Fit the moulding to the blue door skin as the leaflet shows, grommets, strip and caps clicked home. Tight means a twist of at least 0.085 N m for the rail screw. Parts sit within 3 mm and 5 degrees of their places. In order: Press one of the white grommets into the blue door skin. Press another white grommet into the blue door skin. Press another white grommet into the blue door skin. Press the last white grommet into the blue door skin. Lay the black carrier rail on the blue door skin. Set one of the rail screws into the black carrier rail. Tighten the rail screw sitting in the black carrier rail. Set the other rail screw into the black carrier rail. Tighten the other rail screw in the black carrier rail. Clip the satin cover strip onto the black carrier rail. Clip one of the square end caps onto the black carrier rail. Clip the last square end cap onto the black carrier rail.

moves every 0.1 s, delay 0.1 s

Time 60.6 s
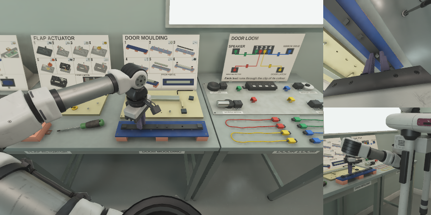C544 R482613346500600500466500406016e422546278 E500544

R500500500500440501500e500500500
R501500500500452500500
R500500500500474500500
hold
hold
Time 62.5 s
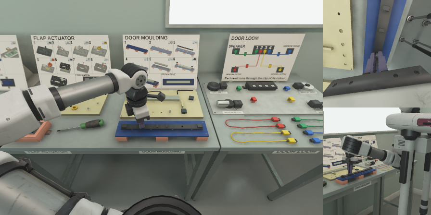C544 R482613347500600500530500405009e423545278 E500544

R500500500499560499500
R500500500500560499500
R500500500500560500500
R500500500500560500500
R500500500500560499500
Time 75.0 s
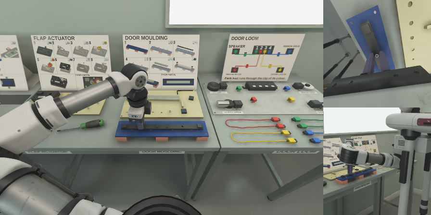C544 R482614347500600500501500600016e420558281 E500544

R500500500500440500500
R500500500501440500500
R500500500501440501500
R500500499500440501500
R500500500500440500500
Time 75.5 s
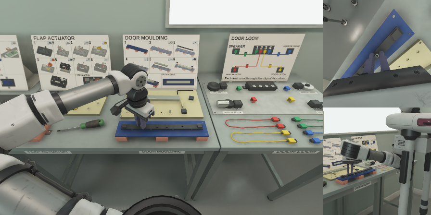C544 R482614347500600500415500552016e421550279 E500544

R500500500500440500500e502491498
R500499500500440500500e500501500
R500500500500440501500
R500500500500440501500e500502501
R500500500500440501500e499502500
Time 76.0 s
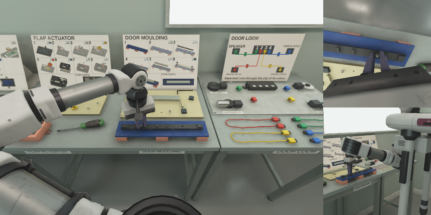C544 R482613346500600500412500452016e423546278 E500544

R500500500500440500500e500499499
R500500500500439501500e499501500
R500500500500440501500
R500500500500440501500e502492499
R500500500500440501500
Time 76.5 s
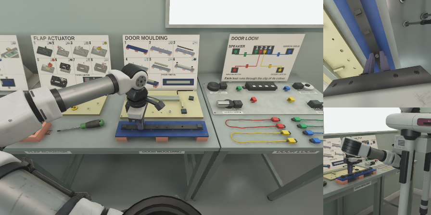C544 R482614346500600500497500400016e423546279 E500544

R500500500500452500500
R500500500500474500500
hold
hold
R501500500500501500484
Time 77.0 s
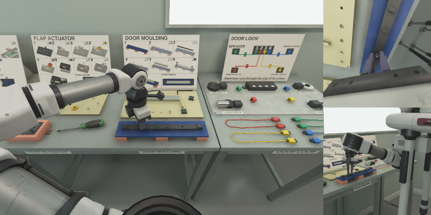C544 R482614346500600500549500413016e425540278 E500544

hold
R500500500
hold
hold
hold
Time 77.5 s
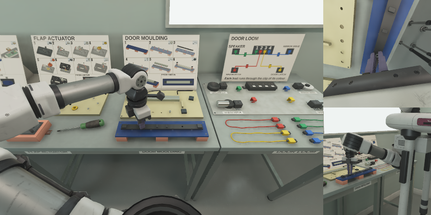C544 R482614347500600500548500413009e425541278 E500544

hold
hold
R500500500500512500500
R500500500500534500500
R500500500500552499500
R500500500500559499500
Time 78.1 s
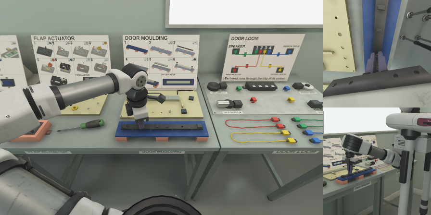C544 R482614347500600500521500402009e424542278 E500544

R500500500500560499500e493522502
R500500500500560500500
R500500500500560499500
R500500500500560499500
R500500500500560499500
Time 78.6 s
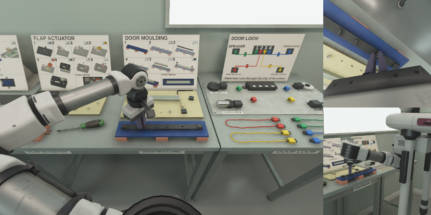C544 R482614346500600500426500432009e421552279 E500544

R500500500500560499500
R500500500500560499500
R500500500500560499500
R500500500500560499500
R500500500500560499500e498517502
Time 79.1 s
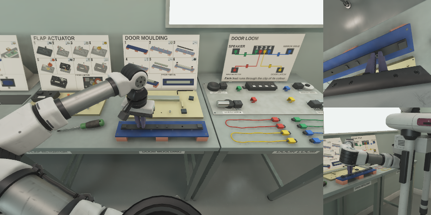C544 R482614346500600500404500529009e420559281 E500544

R500500500500560499500
R500500500500561499500
R500500500500561500500
R500500500500560500500
R500500500500560500500
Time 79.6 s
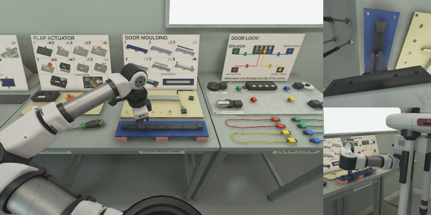C544 R482614346500600500477500597009e419566282 E500544

R500500500500560499500e500494498
R500500500499560499500
R500500500499560500500
R500500500500560500500
R500500500500560500500e500502501
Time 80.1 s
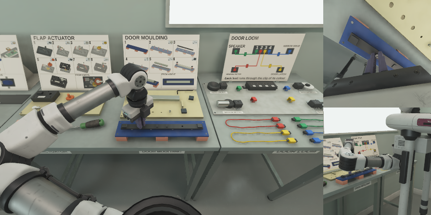C544 R482613346500600500572500569009e419567282 E500544

R500500500500560499500e500492498
R500500500500560499500
R500500500500560500500
R500500500500560500500
R500500500500548500500
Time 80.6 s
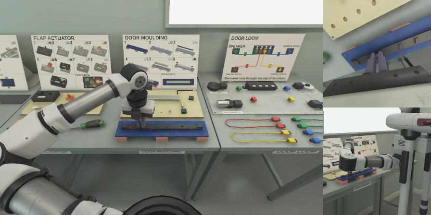C544 R482614346500600500596500472009e419567282 E500544

R500500500500526500500
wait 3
R500500500500500500510
R500500500500500500508
hold
hold
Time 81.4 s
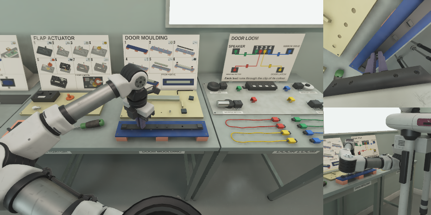C544 R482614347500600500582500442009e419570283 E500544

hold
hold
R500500500500488500500
R500500500500466500500
R500500500500449500500
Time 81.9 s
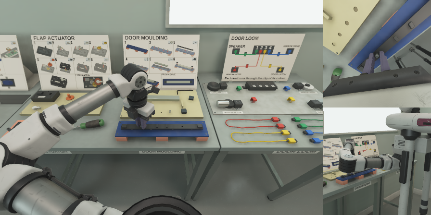C544 R482614347500600500588500452017e419569283 E500544

R500500500500443500500
R500500500500442500500
R500500500500442501500
R500500500500441501500
R500500500500442500500
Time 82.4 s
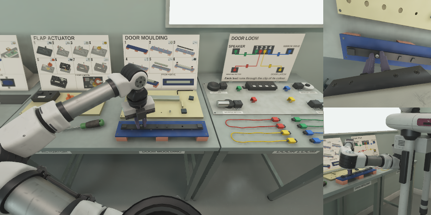C544 R482614347500600500589500546017e419564281 E500544

R500499500500442500500
R500500500500442500500
R500500500500441500500
R500500500500441500500
R500499500500442501500
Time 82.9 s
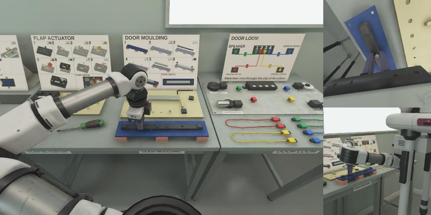C544 R482614347500600500507500600017e420557280 E500544

R500500500500442501500
R500500500501442501500
R500500499501442500500
R500500499500442500500
R500500500500441500500e504487498
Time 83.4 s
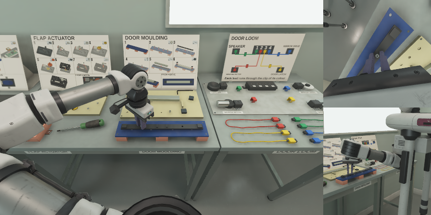C544 R482614346500600500420500560017e422549279 E500544

R500500501500441500500e500500500
R500500500500442500500e499502500
R500500500500442501500
R500500500500442501500e500501501
R500500500500442501500
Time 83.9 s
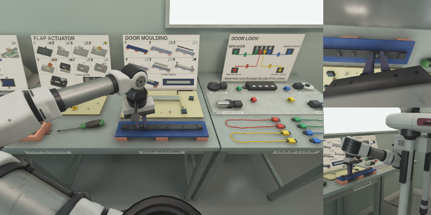C544 R482614346500600500407500463017e423545278 E500544

R500500500500442500500e499503500
R500499500500442501500e499502500
R500500500500442501500
R500501500500441501500e501497500
R500500500500441500500e500501500
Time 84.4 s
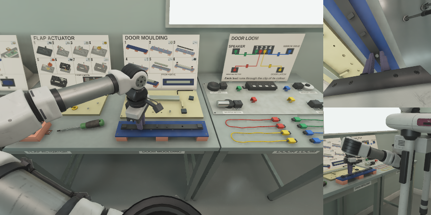C544 R482614346500600500481500402017e423546278 E500544

R500500500500454500500
R500500500500475500500
R500500500
hold
R500500500500501500484
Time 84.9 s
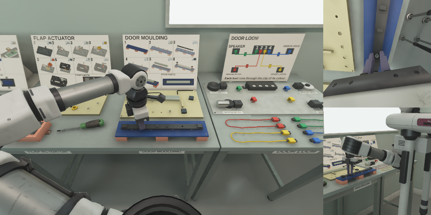C544 R482614346500600500533500406017e423545278 E500544

R500500500
hold
hold
hold
hold
hold
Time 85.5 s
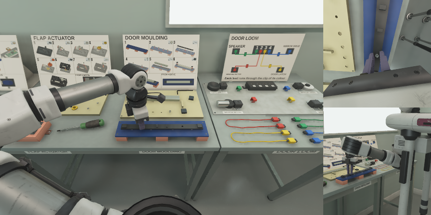C544 R482614346500600500533500405014e423545278 E500544

hold
hold
hold
R500500500500512500500
R500500500500532500500e496513502
R500500500500549500500
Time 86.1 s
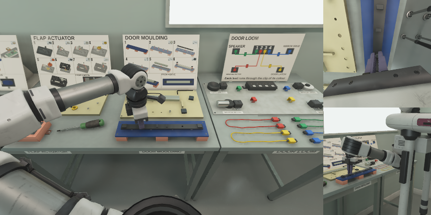C544 R482614347500600500522500403009e423545278 E500544

R500500500500556499500
R500500500500557499500
R500500500500557499500
R500500500500557500500
R500500500500557500500
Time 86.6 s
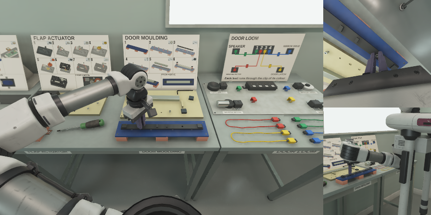C544 R482614346500600500433500426009e421553279 E500544

R500500500500557499500
R500500500500557499500e498517503
R500500500500557499500
R500500500500557500500
R500500500500557500500
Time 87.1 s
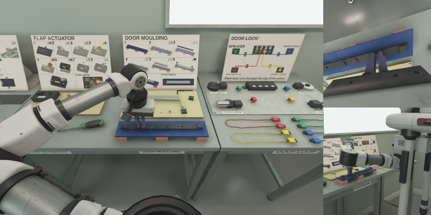C544 R482614346500600500401500515009e420561281 E500544

R500500500500557499500
R500500500500557499500
R500500500500557499500
R500500500500557500500
R500500500500557500500e500504501
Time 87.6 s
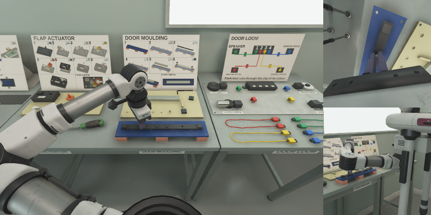C544 R482614346500600500458500591009e419566282 E500544

R500500500499557500500e501494501
R500500500499557500500
R500500500500557499500
R500500500500557499500
R500500500500557499500e501500501
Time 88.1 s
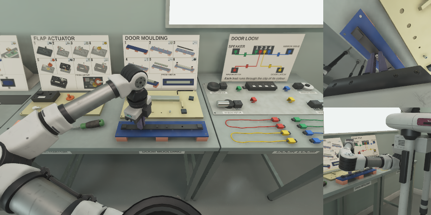C544 R482614346500600500553500585009e419567282 E500544

R500500500500557500500e501489499
R500500500500557500500
R500500500500557500500
R500500500500546500500
R500500500500525500500
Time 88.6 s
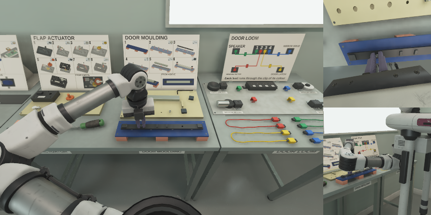C544 R482614346500600500600500504009e419567282 E500544

hold
hold
hold
R500500500500514500500
R500500500500529500500
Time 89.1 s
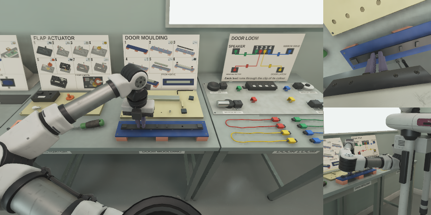C544 R482614347500600500600500490009e419568282 E500544

R500500500500537499500
R500500500500535499500
R500500500500523500500
R500500500500510501500
hold
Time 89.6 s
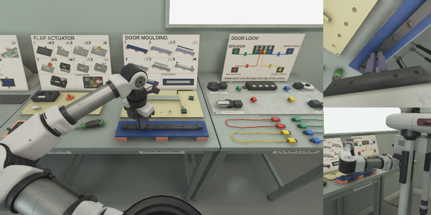C544 R482614347500600500582500443009e419571283 E500544

hold
R500500500500500500510
R500500500500500500508
hold
hold
hold
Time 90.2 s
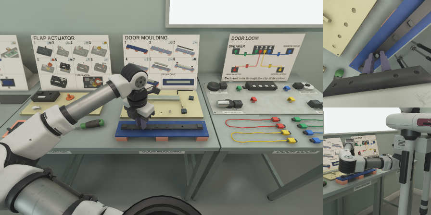C544 R482614347500600500582500443019e419570283 E500544

hold
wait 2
R502492502
R506485505500497500504
R514487513500481500500
R522494520500464500500
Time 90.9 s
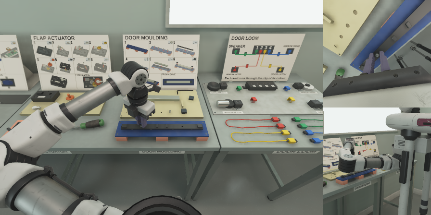C544 R483611347500600500583500444017e420569284 E500544

R529499527500452500500
R533499531500448500500
R535500533500446500500
R536500533501446501500
R536500532501447501500
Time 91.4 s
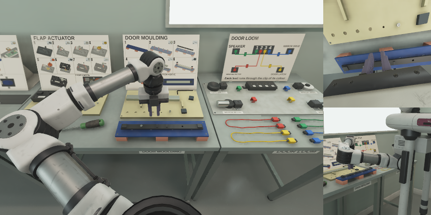C544 R497609361500600500598500518021e430562301 E500544

R534500530501449500500
R525502523500457500500
R516504515500468500500
R510510510501482500500
R507515507
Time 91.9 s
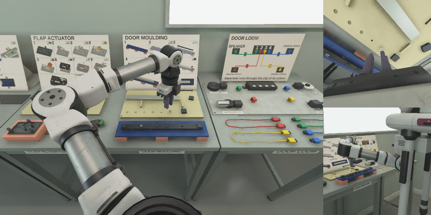C544 R512610373500600499557501582021e443557314 E500544

R504514504
R502508502
R500503500500500500500
hold
hold
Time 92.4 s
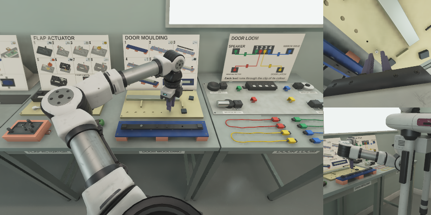C544 R514615375500600500552500586021e445559316 E500544

hold
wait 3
R500505500
R499511500
R499514500
R500513500
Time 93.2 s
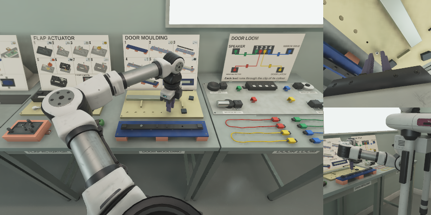C544 R514618375500600500552500586021e444560316 E500544

R500509500
R500506500
hold
hold
hold
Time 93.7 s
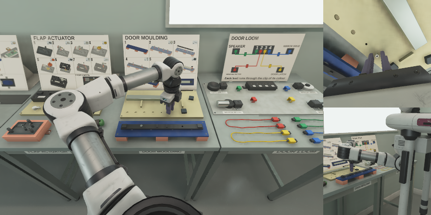C544 R514621375500600500552500586021e444562317 E500544

R500500500500500500480
hold
hold
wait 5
R500491500
R500481500
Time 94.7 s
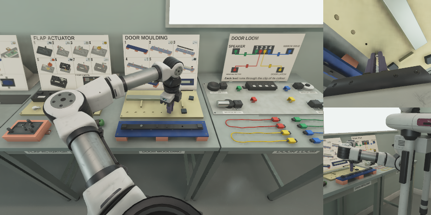C544 R514621375500600500552500586009e444562317 E500544

R501471498
R502468494500499500500
R504470489500494500500
R506476485500486500500
R507484482500471500500
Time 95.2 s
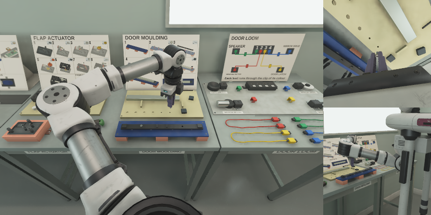C544 R514608373500600500549500587009e444555315 E500544

R508490480500457500500
R509495477500450500500
R511497473500448500500
R512499470500448500500
R512500469499448500500e497496495
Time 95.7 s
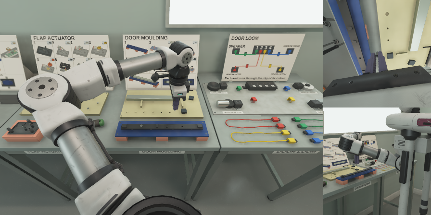C544 R519603362500600501482499598009e443546311 E500544

R512500471499449500500e497500497
R511501473500452500500e497503499
R508501480500464501500e498504501
R505503485500477500500e499507502
R503504493500489500500
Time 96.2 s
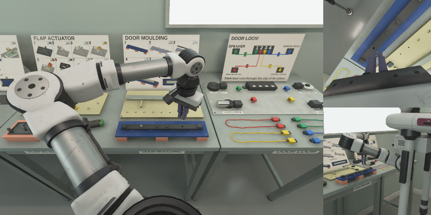C544 R524604349500600500416500554009e442545309 E500544

R502503497
R501502499
hold
hold
hold
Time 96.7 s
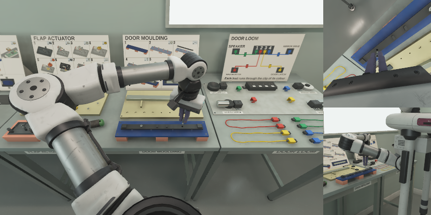C544 R525605346500600500411500546009e442546309 E500544

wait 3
R500504500
R500509500
R500511500
R500510500
R500509500
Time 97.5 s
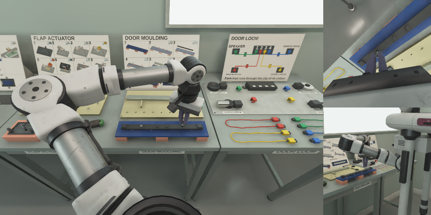C544 R525608346500600500411500546009e442547310 E500544

R500509500
R500509500
R500508500
R500506500
R500504500
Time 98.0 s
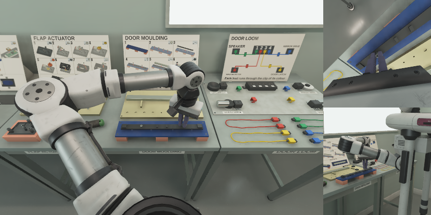C544 R525613346500600500411500546009e442549310 E500544

hold
hold
R500501500500523500500
R500501501500546500500
R500501501499558500500
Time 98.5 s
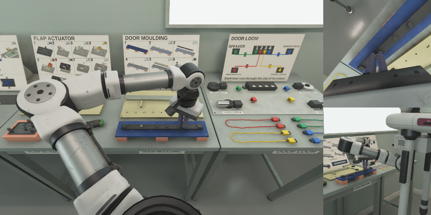C544 R525613346500600500421500562009e441550311 E500544

R500501501499559499500
R500501501500560499500
R500501501500560499500
R500501501500560500500
R500501501500560500500
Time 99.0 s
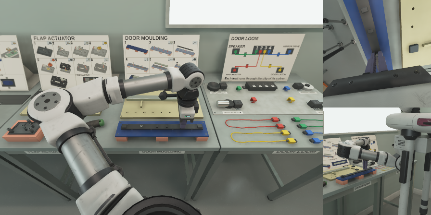C544 R525613347500600500512500599009e441558313 E500544

R500501501500560499500
R500500501500560499500
R500500501500560500500
R500500501500559500500
R500500501500559500500
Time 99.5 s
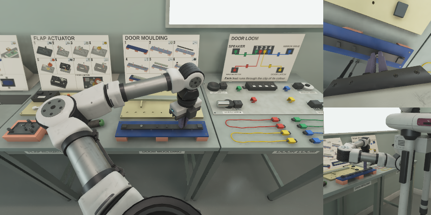C544 R525613346500600500591500541009e441564314 E500544

R500500501500560500500e501502501
R500500501500560500500e500494499
R500500501500560499500
R500500501500559499500
R500500500500555500500
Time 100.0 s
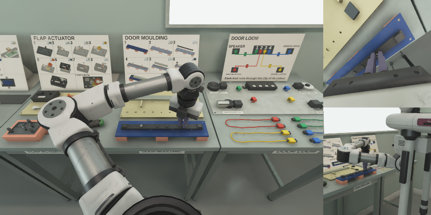C544 R525613347500600500582500443009e441565314 E500544

R500500500500537500500
hold
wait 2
R500500501500500500510
R500500501500500500508
hold
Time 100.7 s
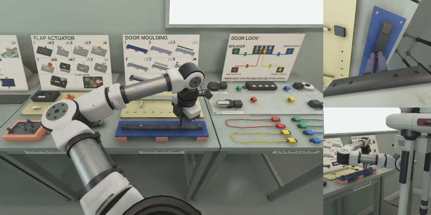C544 R525613346500600500551500414009e441568315 E500544

hold
hold
hold
R500500499500488500500
R500500500500465500500
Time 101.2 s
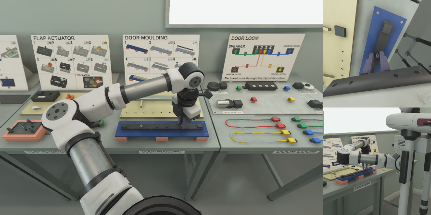C544 R525613347500600500552500414017e441568315 E500544

R500500500500447501500
R500500500500441501500
R500500500500440500500
R500500500501440500500
R500500500500440500500
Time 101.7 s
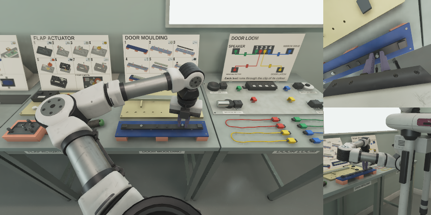C544 R525613347500600500599500489017e441563314 E500544

R500499500500440500500
R499499500500440500500
R500500500500440501500
R500500500500440501500
R501500500501440500500e501487497
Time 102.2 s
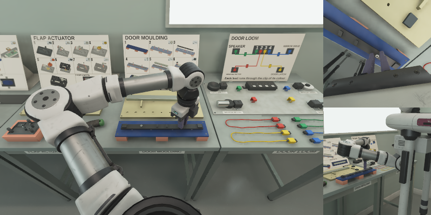C544 R525613347500600500560500580017e441556312 E500544

R499500500501440500500
R500500500500440500500
R500500500500440500500
R501500500500440500500
R500500499500440500500e502490497
